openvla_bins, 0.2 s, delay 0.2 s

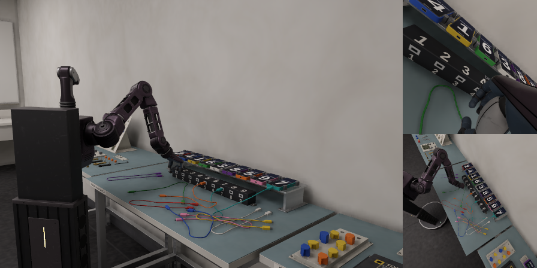R -128 203 1732, 0 99 17, 90 -8 43, 8, tips 14 25 91, 15 54 92, 6 36 62, -8 34 55, -18 33 50. Base. Camera 569, 1 -99 -17

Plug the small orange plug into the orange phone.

124 128 130 128 116 125 25 128 128 128 128 128 128 128 128 128 128 128 128 128 128 128 128 128 128
